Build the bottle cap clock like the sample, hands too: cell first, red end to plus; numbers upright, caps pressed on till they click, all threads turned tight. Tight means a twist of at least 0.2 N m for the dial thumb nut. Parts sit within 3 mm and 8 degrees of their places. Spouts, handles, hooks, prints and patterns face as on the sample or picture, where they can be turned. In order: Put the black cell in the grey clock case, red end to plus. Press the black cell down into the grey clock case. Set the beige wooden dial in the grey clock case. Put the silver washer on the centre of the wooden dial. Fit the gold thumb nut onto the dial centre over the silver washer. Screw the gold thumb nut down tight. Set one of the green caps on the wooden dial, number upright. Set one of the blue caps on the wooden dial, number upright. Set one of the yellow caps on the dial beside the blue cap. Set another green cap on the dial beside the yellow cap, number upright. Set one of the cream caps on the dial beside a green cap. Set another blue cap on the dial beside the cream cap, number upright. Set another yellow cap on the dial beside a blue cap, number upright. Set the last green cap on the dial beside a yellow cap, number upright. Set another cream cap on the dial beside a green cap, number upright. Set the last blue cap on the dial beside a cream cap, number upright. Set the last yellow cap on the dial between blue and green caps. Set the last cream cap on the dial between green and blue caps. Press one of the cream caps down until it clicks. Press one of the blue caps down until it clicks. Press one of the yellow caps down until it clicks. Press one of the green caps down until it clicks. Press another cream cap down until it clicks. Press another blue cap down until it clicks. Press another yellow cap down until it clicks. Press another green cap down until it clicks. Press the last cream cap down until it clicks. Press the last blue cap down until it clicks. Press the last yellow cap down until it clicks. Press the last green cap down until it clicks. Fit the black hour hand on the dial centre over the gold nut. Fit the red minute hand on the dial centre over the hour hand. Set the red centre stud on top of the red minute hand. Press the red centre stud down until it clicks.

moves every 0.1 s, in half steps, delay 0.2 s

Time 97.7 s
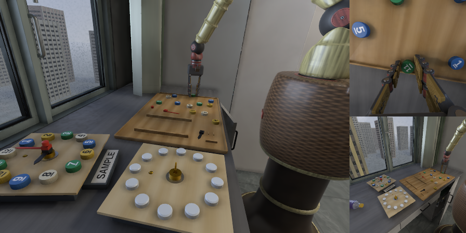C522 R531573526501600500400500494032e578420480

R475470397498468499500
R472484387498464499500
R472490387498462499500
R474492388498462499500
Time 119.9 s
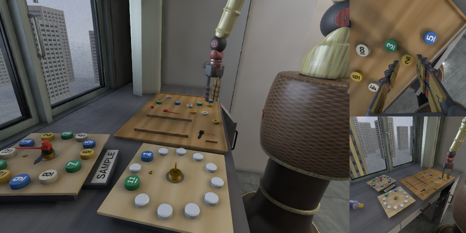C522 R552568487500600500586500552041e586403461

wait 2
R501512498
R500528500
R503536499
R502530501
R503516499
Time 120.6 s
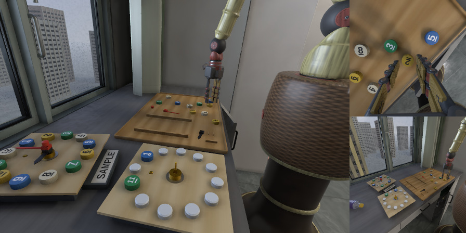C522 R551571487500600500586500552041e584405462

R503504499
hold
R500496500500500500488
hold
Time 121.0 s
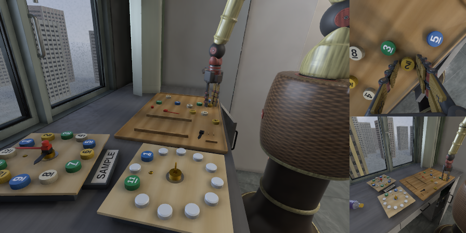C522 R552576487500600500586500552041e582409463

hold
hold
hold
hold
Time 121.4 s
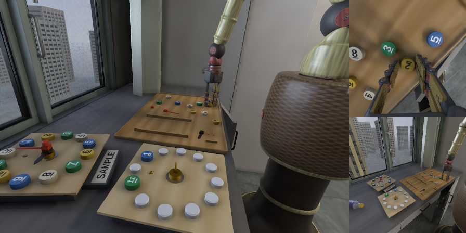C522 R551576487500600500586500552041e582409463

hold
hold
hold
hold
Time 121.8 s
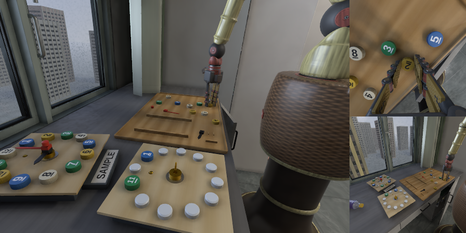C522 R551576487500600500586500552031e582409463

R503484499
R500468494
R491452475502506501500
R483448452500512500500
R471456432500522500500
R466470419500532500500
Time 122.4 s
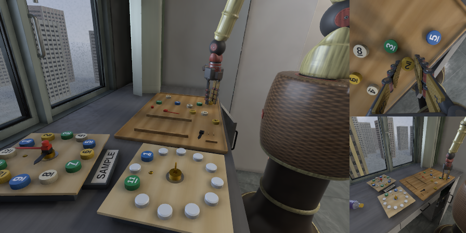C522 R551571485500600500586500550031e584404460

R464484412500538500500
R462488411497538501500
R464492412497538501500
R462492411497540501500
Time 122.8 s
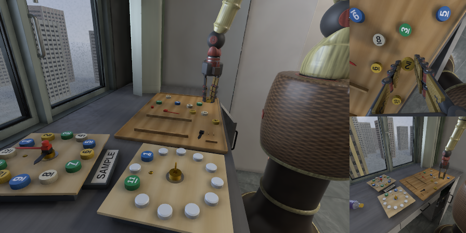C522 R544564470500600501595500532031e583399449

R464492412498540499500
R462492413499540502500
R462492413499538502500
R462492411497538501500
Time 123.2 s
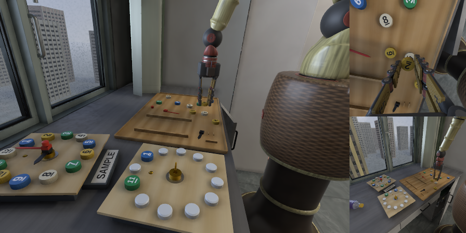C522 R536563452500600501600500504031e579398438

R462490411497540501500
R462492413497540501500
R462492413497540501500
R464492412498540499500
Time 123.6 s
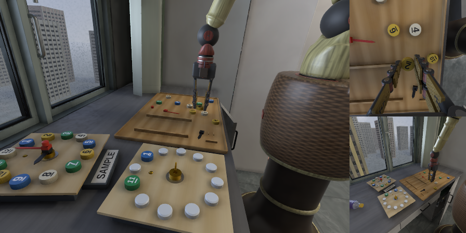C522 R528561433500600501597500477031e575398427

R462490411497538501500
R462492411497538501500
R464492414497540501500
R464492414500540500500
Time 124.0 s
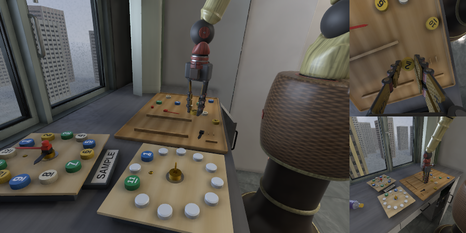C522 R520560415500600501587500451031e572399416

R462492413499538502500
R462492413497538501500
R464490414497540501500
R464490414497540501500
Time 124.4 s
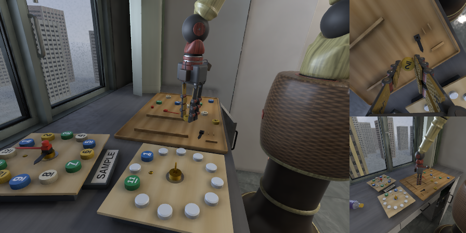C522 R512559397500600501570501429031e569402406

R464490412499538502500
R464492414498538499500
R462492413497538501500
R463496416497538501500
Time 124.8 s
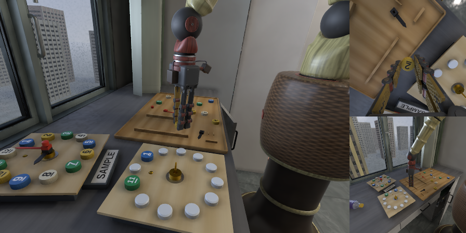C522 R504558379500600501548501412031e566405397

R468502420499534502500
R473510433500526500500
R483518456500516500500
R492518477497506501500
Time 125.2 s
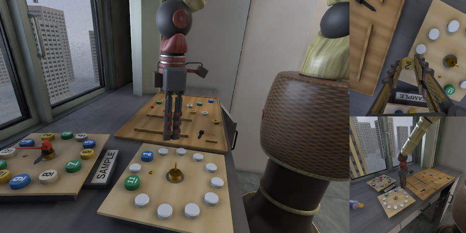C522 R496558361500600501523501403031e563411387

R500510496
R502500501
hold
hold
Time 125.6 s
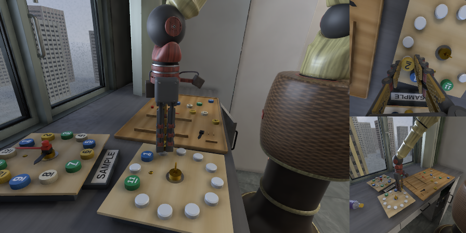C522 R493562355500600501516500401031e560416384

hold
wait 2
R503494503
hold
hold
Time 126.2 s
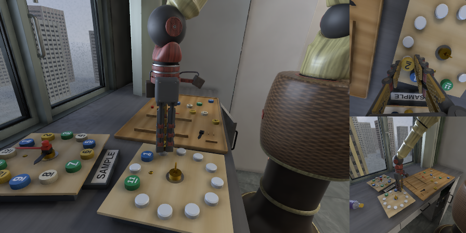C522 R493562355500600500516500401031e560416384

hold
R502506501
R502516501
R504520501
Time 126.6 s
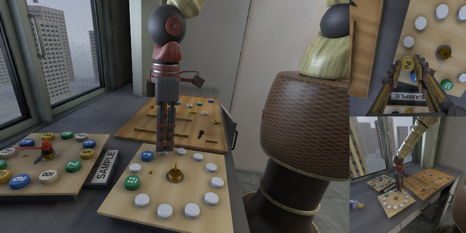C522 R493562355500600500516500401031e560415384

R502516501500500500509
R504508501
hold
hold
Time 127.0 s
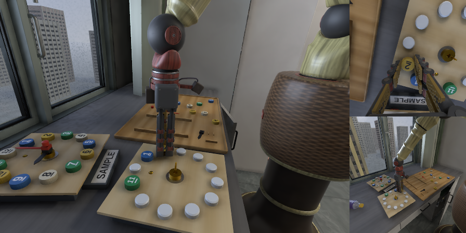C522 R493566355501600500516500401031e559418383

hold
hold
hold
hold
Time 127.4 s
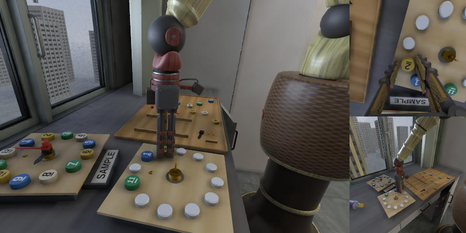C522 R493566355500600500516500401041e559418383

R501482503
R503466508
R511452530499496502500
R524452559500490500500
R531464588500482500500
R535480605500478500500
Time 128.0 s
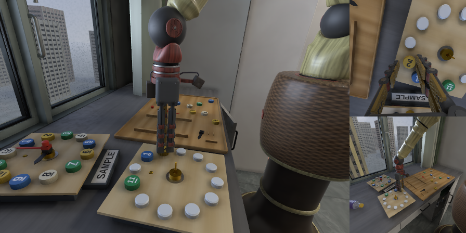C522 R494561357500600500517500402041e561414385

R540496613501476498500
R540502613503474499500
R540504615502474501500
R542504616502474501500
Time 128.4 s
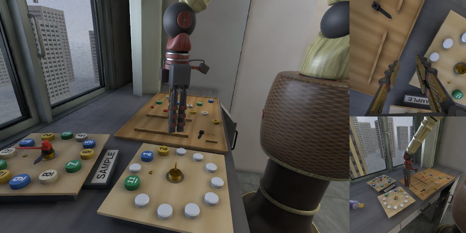C522 R500557378500600499531499405041e565406397

R540502615500474500500
R540502615501474498500
R540502615503474499500
R540502615502474501500
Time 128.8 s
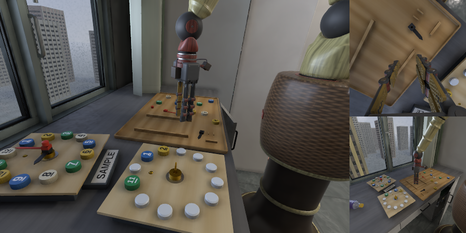C522 R508558401500600499548500413041e568402409

R540504613502474501500
R538502615502474501500
R540504615503474499500
R540502615503474499500
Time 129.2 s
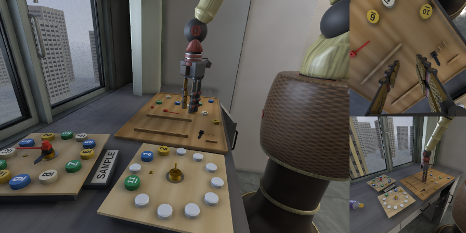C522 R516559425499600499564500423041e572400422

R540504615503474499500
R540504615502474501500
R537504616502474501500
R537502616502474501500
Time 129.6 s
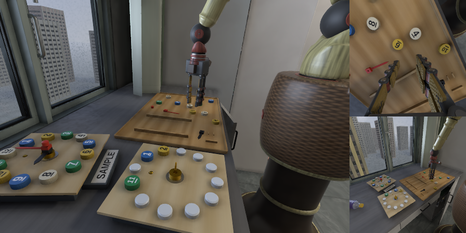C522 R524560448500600499577499436041e575400436

R537504616503474499500
R539506613503476499500
R535514600503478499500
R527520582502482501500
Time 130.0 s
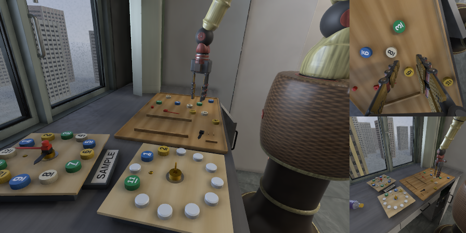C522 R532562472500600499588500452041e579401449

R517524554502488501500
R508522529
R503514510503498499500
hold
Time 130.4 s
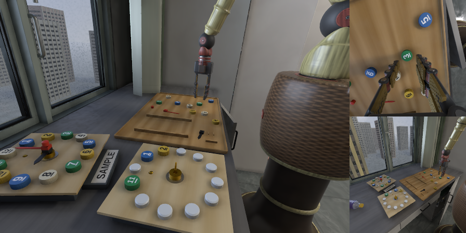C522 R537566489499600499593500464041e580405460

hold
hold
hold
hold
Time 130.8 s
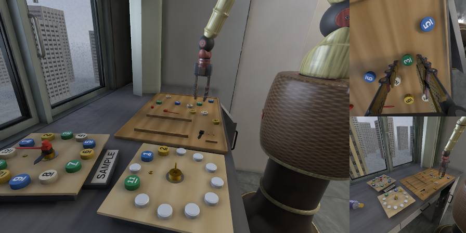C522 R538568491500600500594500465041e579407461

hold
R501498498
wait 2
R501496498
hold
R503504499
R502520501
R502532501
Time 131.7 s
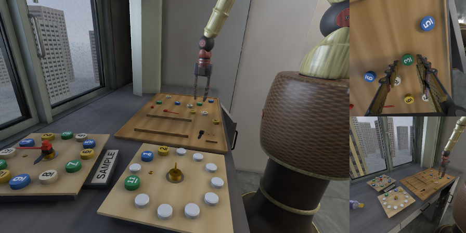C522 R537568490500600500593500465041e579407461

R500534500
R501524498
R503510499
hold
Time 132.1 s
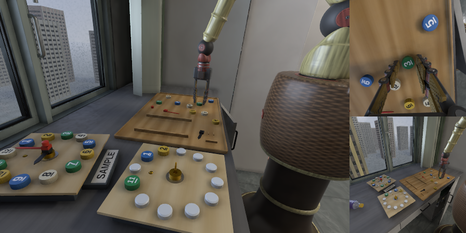C522 R537574491500600500593500465041e577411463

R503496499
R501496498502500501488
hold
R503498499500500500500
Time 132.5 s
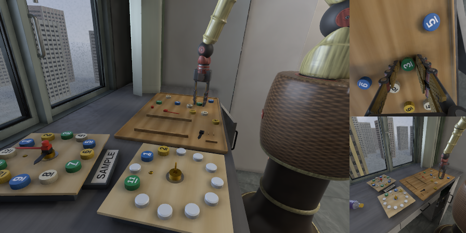C522 R537576490500600500593500464041e576412463

hold
hold
hold
hold
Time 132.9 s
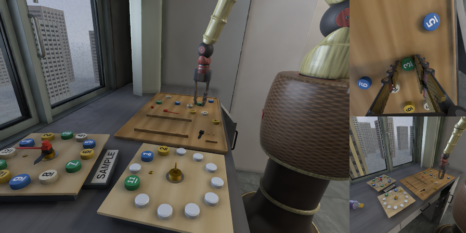C522 R537576490500600500593500465032e576412463

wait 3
R501482498
R499466493
R494450472
R491446442500502500500
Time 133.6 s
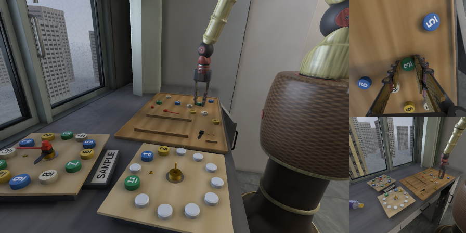C522 R537575490500600500593500464032e576412463

R482454415500504500500
R477470396
R475484386498504499500
R473488386
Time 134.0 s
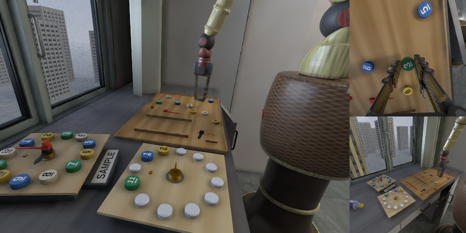C522 R535565480499600501593501463032e579404454

R475490384497504501500
R475490386497504501500
R477490385498506499500
R477490385
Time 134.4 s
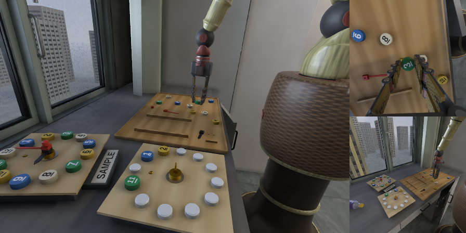C522 R529563457500600501592501461032e576400440

R475490386497504501500
R475490386497504501500
R475490386497506501500
R475490386
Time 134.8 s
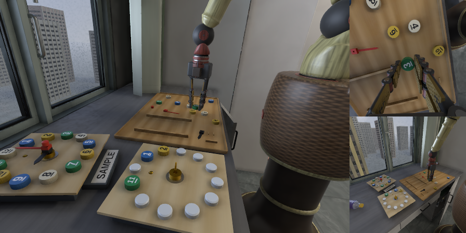C522 R524561433500600502591501458032e574399426

R475490386497504501500
R473490386496504500500
R475490386496506500500
R475490386
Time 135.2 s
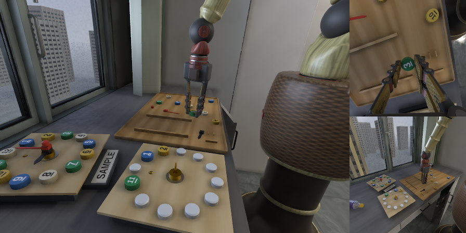C522 R518560410500600502589501455032e572400413

R475490386498504499500
R473490386500504500500
R473492386497504501500
R473494390497504501500
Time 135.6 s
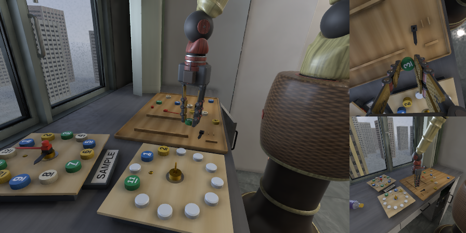C522 R513558386500600501588500452032e571402400

R479502403497504501500
R483510420
R489518448497502501500
R493518474
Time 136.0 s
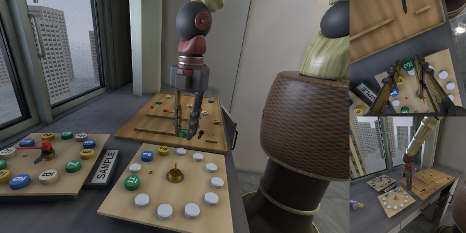C522 R507558363500600501586500449032e569406388

R501512492
hold
Re483504493
hold
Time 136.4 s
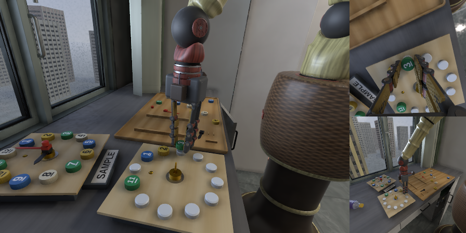C522 R505562356500600500586500449032e566410384

hold
R499506502500502500500
R501516503
R503520503500502500500
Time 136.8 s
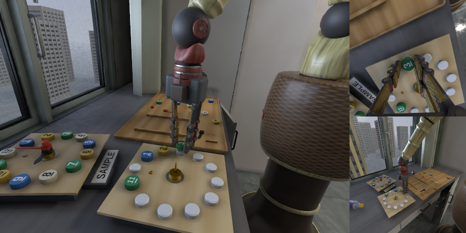C522 R506562356500600500586500449032e566410384

R504518501500502500510
R502508501500500500509
hold
hold
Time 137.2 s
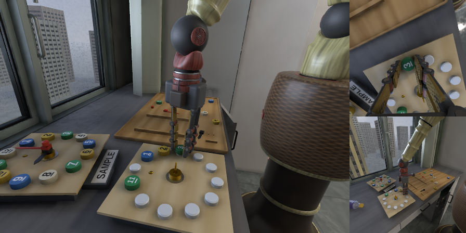C522 R505566356500600500585500447032e564413383

hold
hold
hold
hold
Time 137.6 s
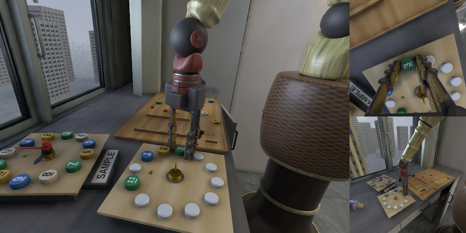C522 R505567356500600500585500448041e564413383

hold
hold
R504496501
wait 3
R503482503
R504468506
R509454525499496502500
R520454547500488500500
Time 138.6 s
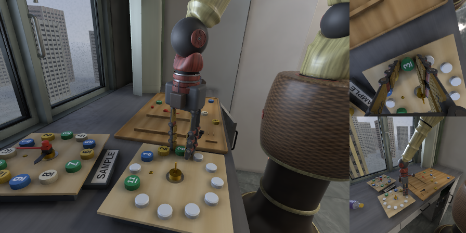C522 R506566356500600500585500448041e564412383

R528464574500476500500
R533480593500466500500
R536494603500462500500
R537500601500460500500
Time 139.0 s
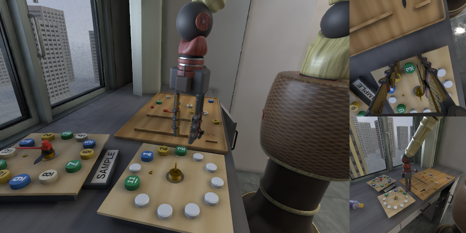C522 R508558365500600500589500455041e569405389

R537504601503460499500
R537504601503460499500
R539504602502460501500
R538504604502458501500
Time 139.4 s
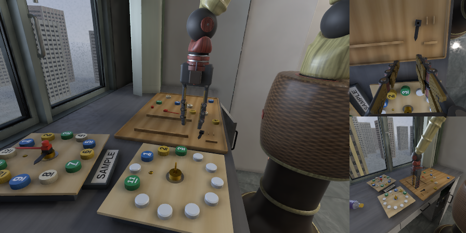C522 R516558386500600499598500482041e572400400

R538504604502458501500
R536504603502460501500
R537504601502460501500
R537504601503460499500
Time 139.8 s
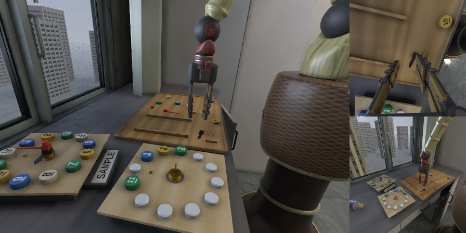C522 R523559407500600499599501511041e574398412

R536504603503460499500
R536504603502460501500
R536506603500458500500
R536510599503460499500
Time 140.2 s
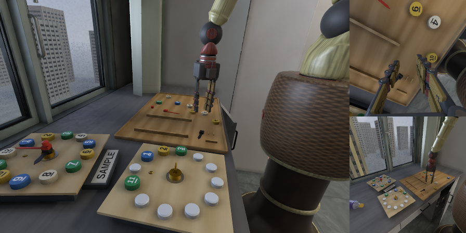C522 R530561428500600499592501539041e576397424

R531518588503466499500
R525522573502472501500
R515524547502484501500
R510522523503492499500
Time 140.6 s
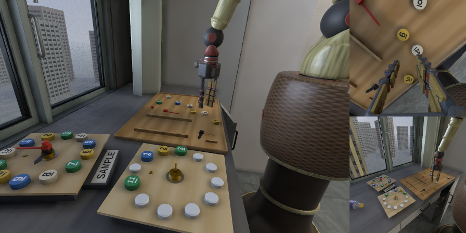C522 R537563447500600499578501562041e578398436

R505512509503498499500
R501502503
hold
hold
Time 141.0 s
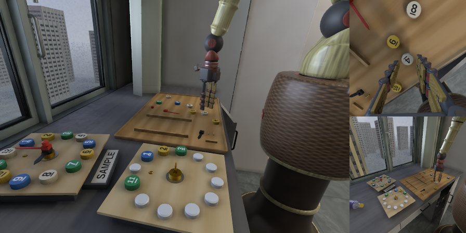C522 R539568454500600500573500569041e576401441

R502512501
R502528501e472526510
R503536499e470530511
R500530500e475526509
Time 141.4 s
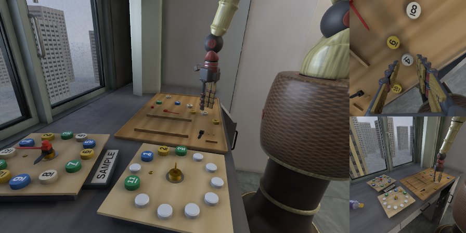C522 R539569454500600500573500568041e576402441

R504516500e487518506
R502502501e495508502
Re497502501
R502496501500500500488
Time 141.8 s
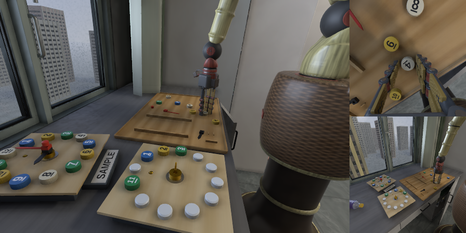C522 R539575454500600500573500568041e571407443

hold
R502498501
hold
hold
